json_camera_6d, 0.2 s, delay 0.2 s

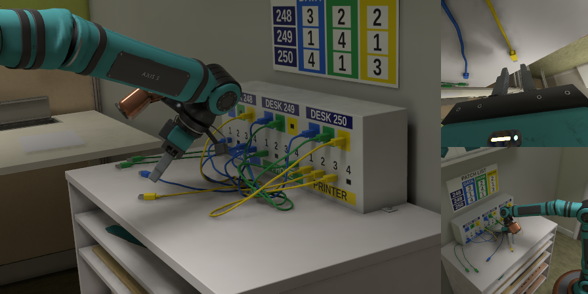R -136 56 1411, -57 78 28, -14 24 -96, 25. Camera 436, -6 -97 -24
{"arm": {"position": [-0.136, 0.056, 1.411], "rotation": [0.813, 0.582, 0.030, -0.138, 0.244, -0.960], "gripper": 0.025}}

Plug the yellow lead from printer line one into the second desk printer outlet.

{"arm": {"position": [-0.138, 0.066, 1.411], "rotation": [0.814, 0.580, 0.036, -0.128, 0.240, -0.962], "gripper": 0.025}}
